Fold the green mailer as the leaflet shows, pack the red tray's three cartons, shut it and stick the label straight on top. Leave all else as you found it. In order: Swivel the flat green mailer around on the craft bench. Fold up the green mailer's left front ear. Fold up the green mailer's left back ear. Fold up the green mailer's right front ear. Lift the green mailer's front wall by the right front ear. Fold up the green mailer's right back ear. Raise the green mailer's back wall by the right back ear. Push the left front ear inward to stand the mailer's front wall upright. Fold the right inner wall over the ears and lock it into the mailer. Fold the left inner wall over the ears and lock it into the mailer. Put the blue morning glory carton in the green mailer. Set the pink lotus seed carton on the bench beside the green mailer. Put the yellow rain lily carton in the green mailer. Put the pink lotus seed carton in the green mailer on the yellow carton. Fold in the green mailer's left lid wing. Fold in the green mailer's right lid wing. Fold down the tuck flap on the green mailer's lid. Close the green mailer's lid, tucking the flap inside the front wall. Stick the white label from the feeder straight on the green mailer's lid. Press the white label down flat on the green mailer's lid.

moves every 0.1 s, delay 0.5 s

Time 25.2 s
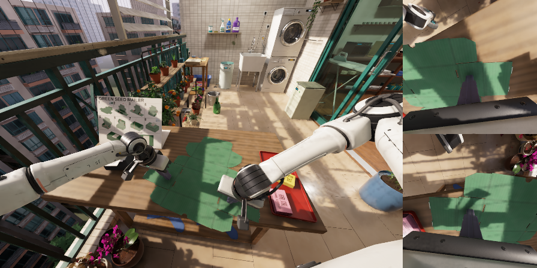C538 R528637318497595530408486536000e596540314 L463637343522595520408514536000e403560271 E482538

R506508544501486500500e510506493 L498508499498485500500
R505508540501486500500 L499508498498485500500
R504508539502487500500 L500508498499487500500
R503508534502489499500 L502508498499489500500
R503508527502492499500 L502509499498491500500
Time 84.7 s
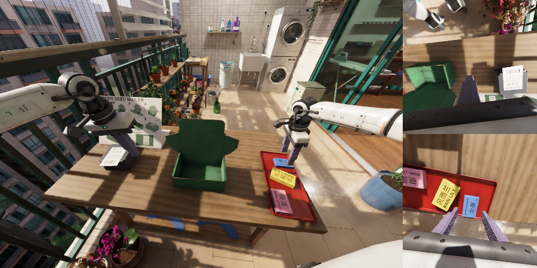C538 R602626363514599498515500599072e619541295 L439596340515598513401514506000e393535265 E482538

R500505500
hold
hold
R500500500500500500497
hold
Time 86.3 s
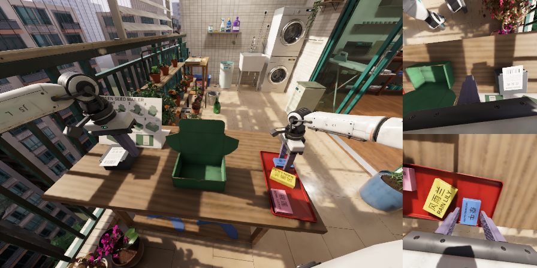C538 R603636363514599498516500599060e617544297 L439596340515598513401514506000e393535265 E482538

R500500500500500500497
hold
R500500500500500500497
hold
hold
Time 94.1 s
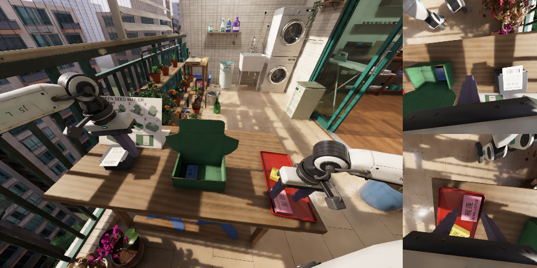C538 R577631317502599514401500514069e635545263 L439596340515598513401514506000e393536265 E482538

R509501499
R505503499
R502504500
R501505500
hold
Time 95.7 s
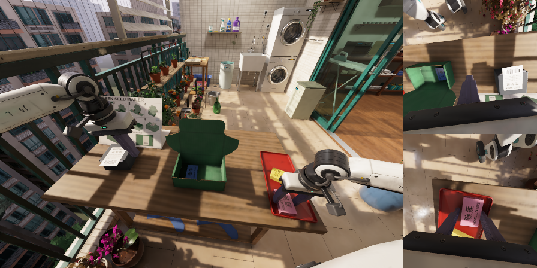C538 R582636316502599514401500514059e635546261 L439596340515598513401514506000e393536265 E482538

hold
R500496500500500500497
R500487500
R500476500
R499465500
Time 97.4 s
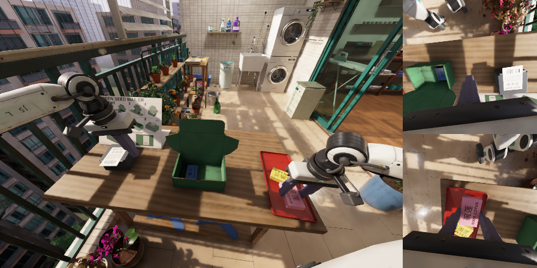C538 R581622316502599513401500514054e636546257 L439596340515598513401514506000e393535265 E482538

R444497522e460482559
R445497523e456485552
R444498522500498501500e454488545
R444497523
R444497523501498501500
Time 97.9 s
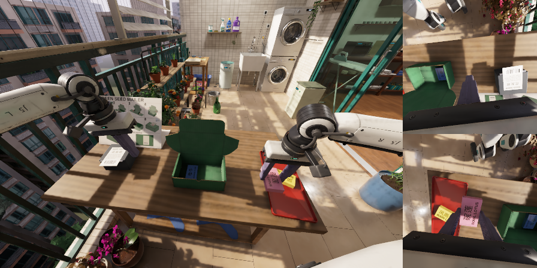C538 R559609325502599514401500513054e628541280 L439596340515598513401514506000e393535265 E482538

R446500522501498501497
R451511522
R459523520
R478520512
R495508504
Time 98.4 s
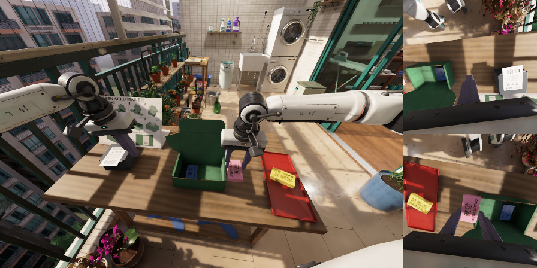C538 R529608337502599513401500510051e603533308 L439596340515598513401514506000e393535265 E482538

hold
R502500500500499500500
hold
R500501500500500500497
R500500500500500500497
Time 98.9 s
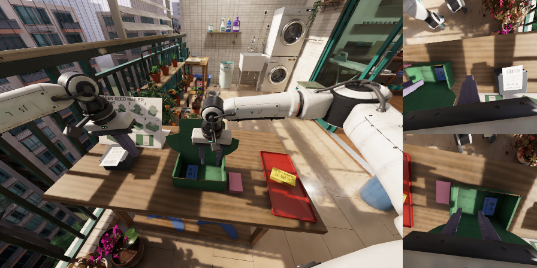C538 R509614346501599514400500509049e580535319 L439596340515598513401514506000e393535265 E482538

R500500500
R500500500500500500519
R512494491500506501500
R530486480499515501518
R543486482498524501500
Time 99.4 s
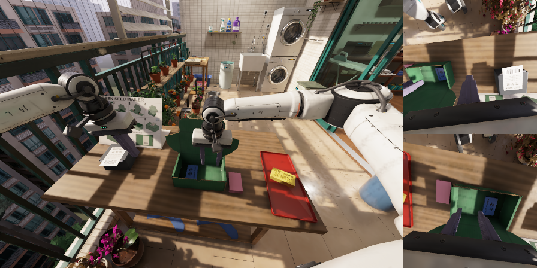C538 R509615346501599514400500508049e581535319 L439596340515598513401514506000e393535265 E482538

R547493491497531502508
R549499498497535502500
R549500501497536501505
R549501501497536500500
R548501502498535500503
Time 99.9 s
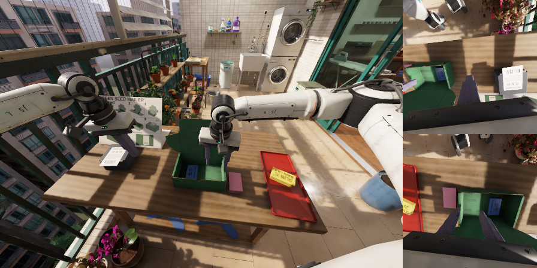C538 R518611341502599513403499523065e587534317 L439596340515598513401514506000e393536265 E482538

R548501502498535499500e525501478
R548501502498535498503
R548501502499535498500
R548501501499536498500
R548501502500536497500
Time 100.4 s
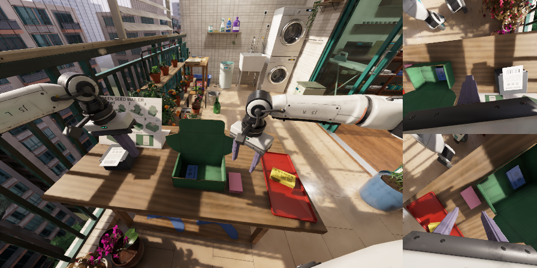C538 R544610340505600506437499578072e607536306 L439596340515598513401514506000e393536265 E482538

R548501502500535497505
R547508502500534496500
R546517501500533496500
R533528501500524497500
R515537501500511498500
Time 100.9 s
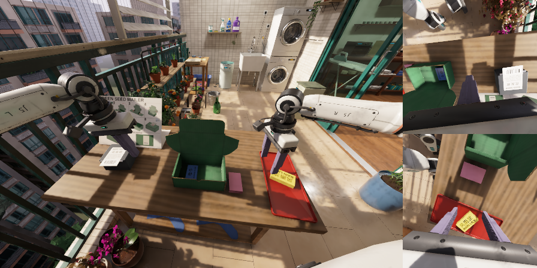C538 R570611341508600498500502600075e620538293 L439596340515598513401514506000e393536265 E482538

R503529501
R500512500
hold
hold
R500511500
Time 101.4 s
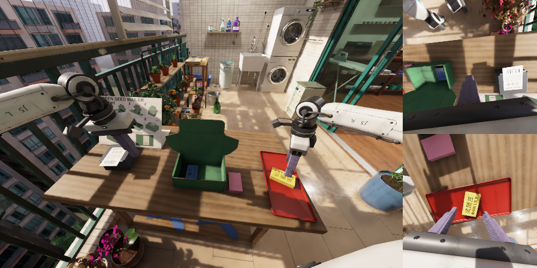C538 R592620342511599492552501585080e625541285 L439596340515598513401514506000e393536265 E482538

R500521499500501500500
R500522498
R500518500e498500504
R500513501e499499503
R500509500e499499502
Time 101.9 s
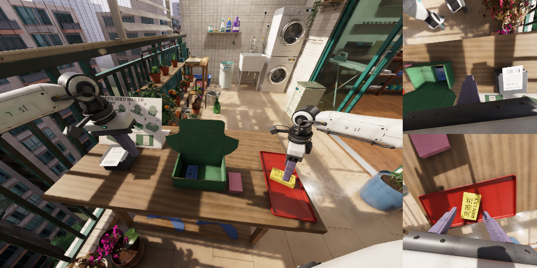C538 R592626342512599493552500585080e625542286 L439596340515598513401514506000e393536265 E482538

hold
hold
hold
R500500500500500500497
R500500500500500500496
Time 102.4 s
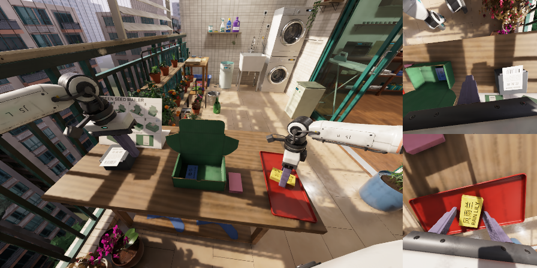C538 R592636342512599492553500585080e624543288 L439596340515598513401514506000e393535265 E482538

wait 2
R500500500500500500497
hold
R500500500500500500497
hold
R500500500500500500497
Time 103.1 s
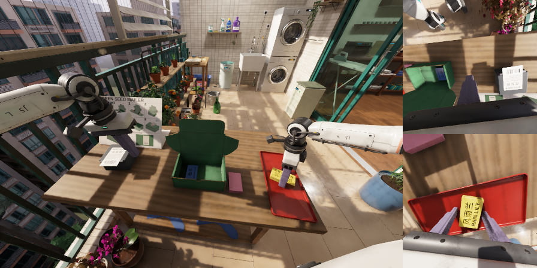C538 R592636341512599492553500585076e624543288 L439596340515598513401514506000e393536265 E482538

hold
R500500500500500500497
hold
R500500500500500500497
hold
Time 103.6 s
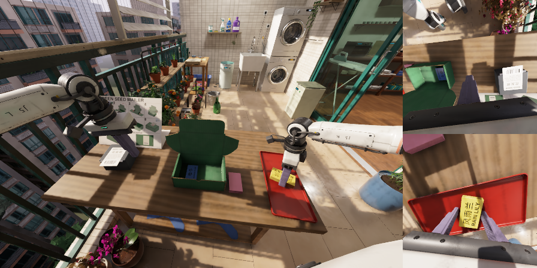C538 R592636341512599492553500585070e624543288 L439596340515598513401514506000e393536265 E482538

R500500500500500500497
hold
R500500500500500500497
hold
hold
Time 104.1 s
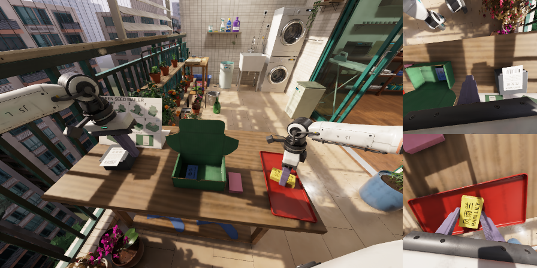C538 R592636341512599492553500585061e624543288 L439596340515598513401514506000e393536265 E482538

hold
R500496500
R500487500
R500475500
R500465500
R500469500
R500484500
hold
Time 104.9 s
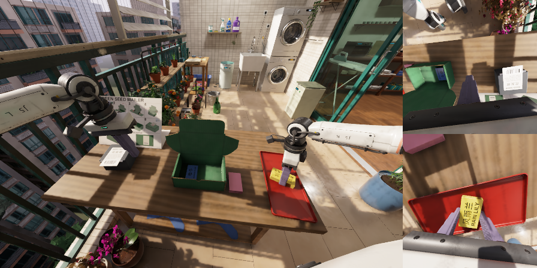C538 R592636341512599492553500585057e624543288 L439596340515598513401514506000e393536265 E482538

hold
hold
R493476500500495501500
R484454501500489501500
R468456502500478502500
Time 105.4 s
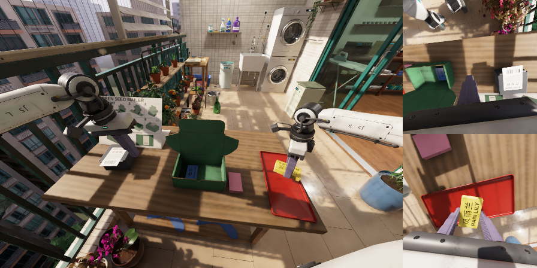C538 R592623342512599493553500585057e626542285 L439596340515598513401514506000e393536265 E482538

R454471502500468503500
R448479503500463503500e484489522
R446481502500462503500e481488524
R446483502500462503500e477486525
R446485502500462502500e475487525
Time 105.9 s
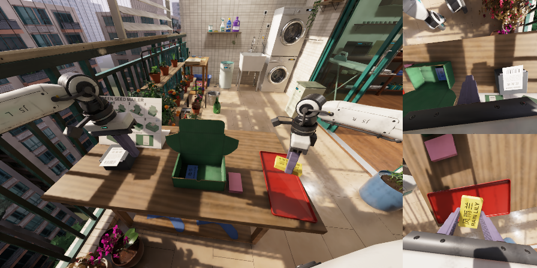C538 R589613342511599494546500589057e625540285 L439596340515598513401514506000e393536265 E482538

R447492503501462501500
R446500503501462501500
R446507503502462501500
R446512503502462501500
R446514502502462500500
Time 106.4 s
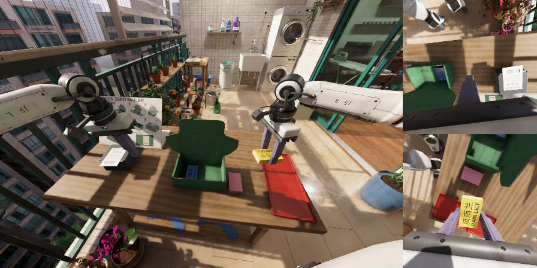C538 R562600343508600500481501598057e616534297 L439596340515598513401514506000e393536265 E482538

R446516503503463499500
R450524504503465498500e461505518
R458535505503470498500e466509514
R475547506502482500500
R492556505
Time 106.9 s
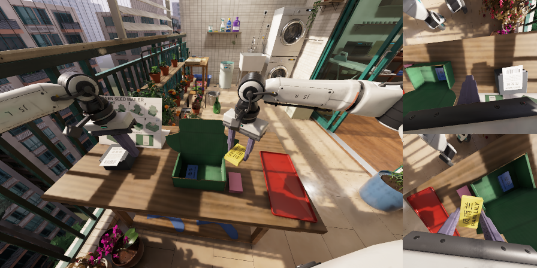C538 R532601344505600508421499561057e599532311 L439596340515598513401514506000e393535265 E482538

R501552504
R502541502500500500500
R501526500
R501514500501500500513
R501506500
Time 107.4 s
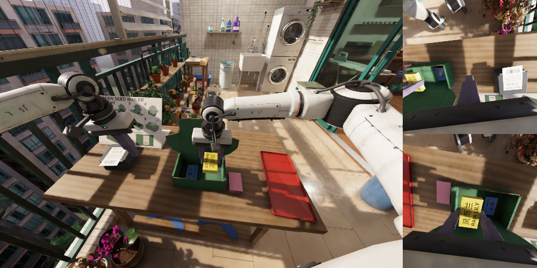C538 R509617346502599514400500509057e580537320 L439596340515598513401514506000e393535265 E482538

hold
hold
R501497500
R501486499
R500472497
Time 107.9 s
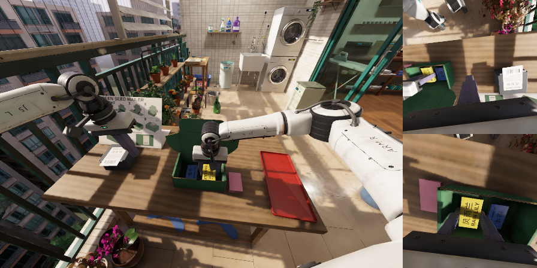C538 R509636347501599514400500507057e577546320 L439596340515598513401514506000e393535265 E482538

R499457494
R500448492499503500506
R507452489499513500500
R514462487499524500512e511479495
R520478487499531500500
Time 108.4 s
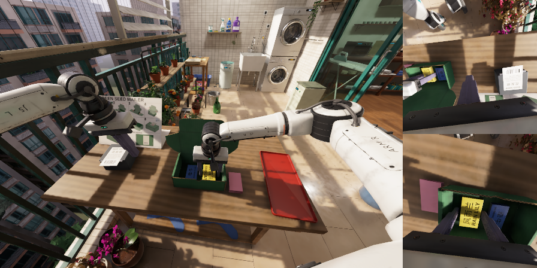C538 R509634347501599514400500508070e578545320 L439596340515598513401514506000e393535265 E482538

R522491488499534500507
R523500490499536500500
R522502492499536500507
R522504494499536500500
R523505496500536499507
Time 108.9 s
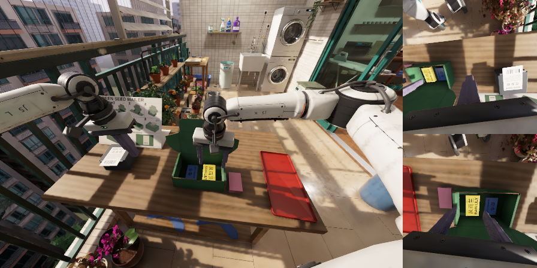C538 R512611342503599513403499526082e583534318 L439596340515598513401514506000e393536265 E482538

R523507498500536499500e513500494
R522508499500536500506
R522513500500536500500
R521521501500533499500
R514530501500522499500
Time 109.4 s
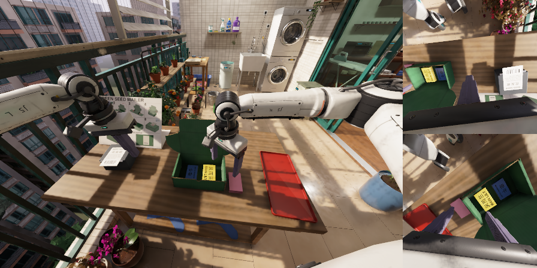C538 R524609337510599508440500580096e590534316 L439596340515598513401514506000e393536265 E482538

R506534500500510499500
R502523500
R500508500
hold
hold
